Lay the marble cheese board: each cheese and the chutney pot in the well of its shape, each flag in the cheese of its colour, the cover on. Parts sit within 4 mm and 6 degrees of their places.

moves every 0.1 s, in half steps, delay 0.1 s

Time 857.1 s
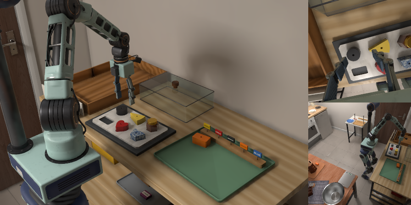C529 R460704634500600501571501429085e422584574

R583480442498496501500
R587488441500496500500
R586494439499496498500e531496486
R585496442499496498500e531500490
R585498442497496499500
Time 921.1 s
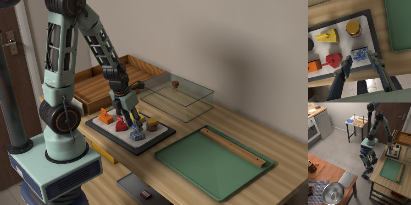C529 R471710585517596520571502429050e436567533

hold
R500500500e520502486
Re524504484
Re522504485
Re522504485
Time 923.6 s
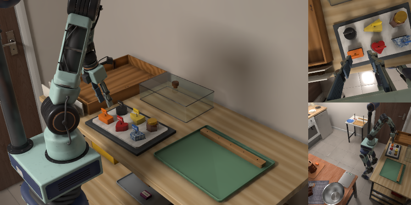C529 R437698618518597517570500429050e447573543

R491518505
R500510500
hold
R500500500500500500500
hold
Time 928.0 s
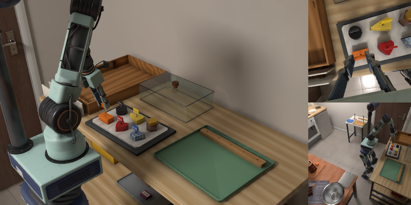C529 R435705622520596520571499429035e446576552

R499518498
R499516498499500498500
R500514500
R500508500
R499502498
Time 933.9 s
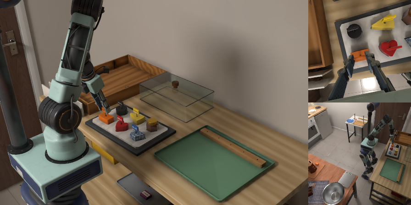C529 R435710622522595522571500430035e446577555

hold
R499502498
R499504498
R500504500
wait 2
R500502500500500500515
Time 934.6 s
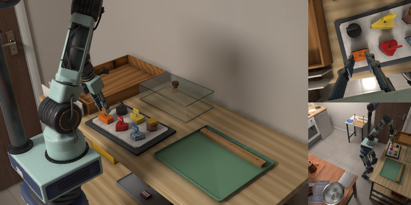C529 R435710622522595521571500430035e446577556

hold
hold
hold
hold
hold
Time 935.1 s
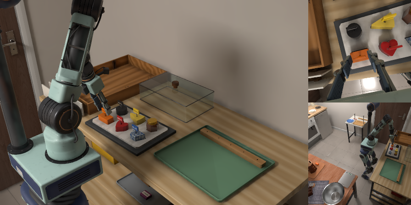C529 R435711622522595521571500430050e446577556

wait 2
R500484500
R501466502
R508446503e495480459
R519434510500500500512e496480450
R544432524e507488457
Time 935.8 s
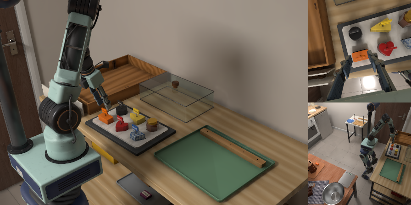C529 R437700623522595522571500430050e444573547

R566442537499500503500e527500475
R584456547497500503500e547514495
R592472550495500504500
R595486551495498504500
R595494553
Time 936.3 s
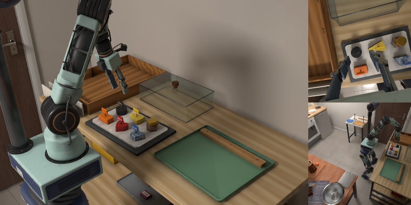C529 R459689635518597518572500430062e457578546

R595498551499500503500
R595498551497500503500e559550531
R595500551496498501500e557554532
R595502553498498501500e550556536
R594502554498498501500e541560540
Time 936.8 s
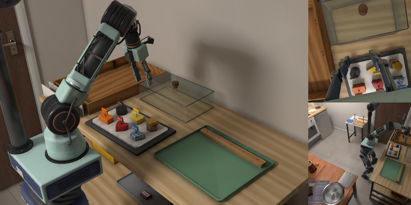C529 R484689649514598515572500431062e473592555

R595502553498500501500e534564545
R593502552498500501500e528566549
R590502551499498503500
R580504546
R564506538499500498500
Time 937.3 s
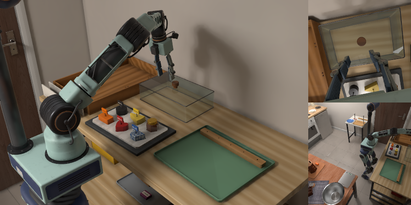C529 R509690663511599513573501432062e480611569

R542508525
R520512512
R508508503
hold
hold
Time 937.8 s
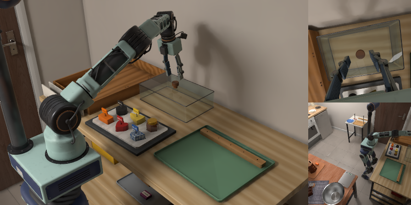C529 R515692666512599512573500432062e480617574

hold
R503508501
R503520501
R502532499
R502538499
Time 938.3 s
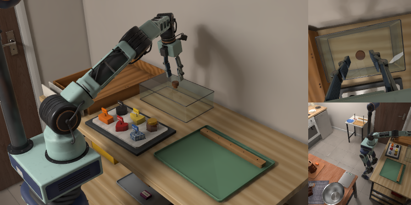C529 R515696666512598513573500432062e480618574

R502534499
R500526500
R499520498
R500514500500500500465
hold
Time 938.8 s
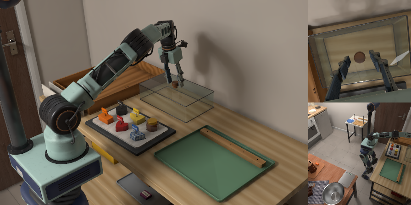C529 R515703666512598512573500432060e481620574

hold
hold
hold
hold
R500490500
R500480500
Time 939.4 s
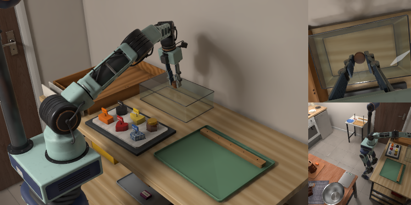C529 R515703666512599512573500432033e481620574

R500460500502500499490e502490495
R498446501
R499428498
R496420495
R476428477
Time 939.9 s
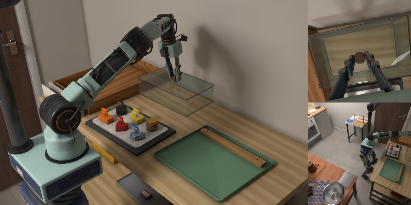C529 R515690666512598513573500432033e480615573

R455446455
R442464439
R436474435e493436432
R434484433499498503500e488442436
R436488435e480444441
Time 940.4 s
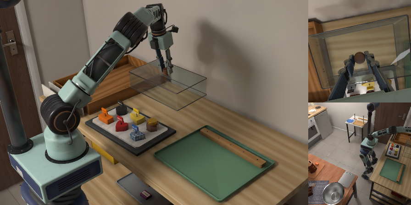C529 R502680652513598514573500432033e477596555

R434490435498498501500e475446445
R435490437
R434492435
R436494435498498501500
R434494433
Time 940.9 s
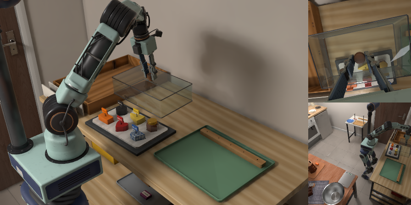C529 R484678635513598514574500433033e467582540

R434494435e452460454
R438494438
R444496442498498501500
R449496451
R460496462
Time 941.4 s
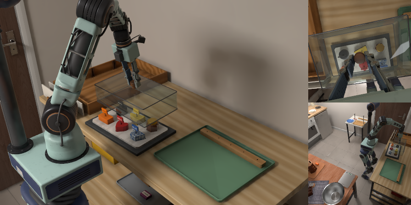C529 R469678619512598514575500434033e455573530

R473498474
R485498482
R493498492
hold
hold
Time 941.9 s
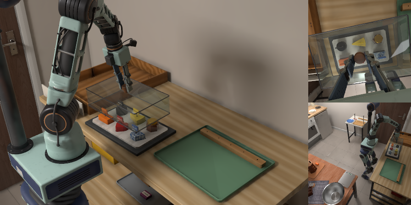C529 R462678612512598513575499434033e446569526

R500496500
hold
R499506498
R498518501
R498530501
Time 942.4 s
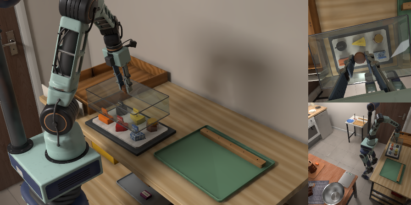C529 R462680612512598513575499434033e446569526

R498538501
R497546499e532516518
R499546498e533516519
R499540498e523514521
R497534499e518510519
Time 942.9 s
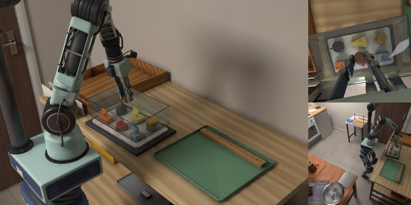C529 R462692612513598513575499434033e453572531

R500522500e514508514
R500514500e508506510
R499510498e505504507
R499508498e502504506
R500506500e504504505
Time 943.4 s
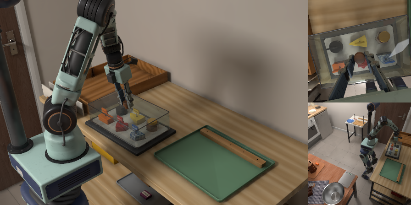C529 R462698612512598513575499434033e457574535

R500506500e504504505
Re501502502
hold
hold
R500502500500500500529
hold
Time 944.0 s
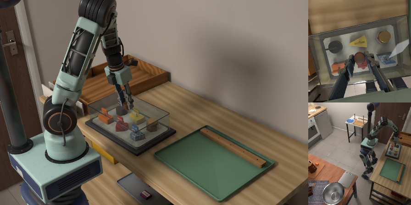C529 R462699612512598513575499434032e457575535

hold
hold
R499500498
hold
R500494500
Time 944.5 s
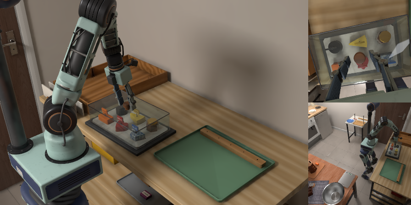C529 R462700612512598513575499434062e457575536

R500484500
R500470500
R499456498
R495444493
R489436487501500502500
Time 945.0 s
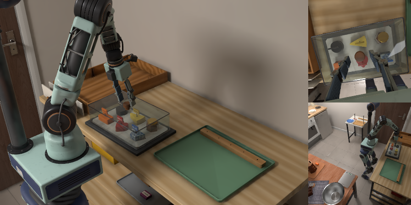C529 R462692612512598513575499434062e451571530

R485438484
R485448484e451484467
R488464485e465490475
R491478488e478494483
R495486493e488496492
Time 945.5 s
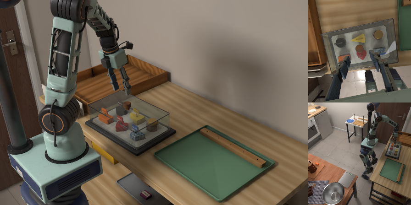C529 R458678608512598513575500434062e439567522

Re497498497
R500500500
hold
hold
hold
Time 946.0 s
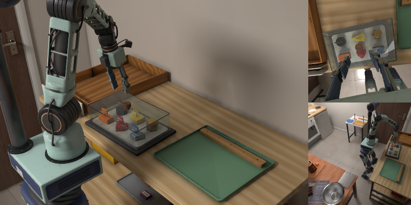C529 R458677608512598513575500434062e439567522

hold
hold
hold
hold
hold
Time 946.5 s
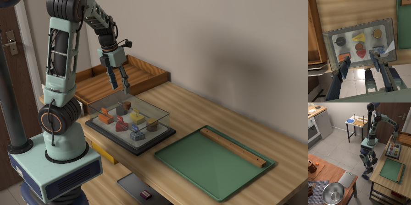C529 R458677608512598513575500434062e439567522

hold
hold
hold
hold
hold
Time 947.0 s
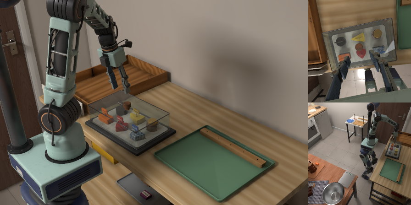C529 R458677608512598513575500434062e439567522

done
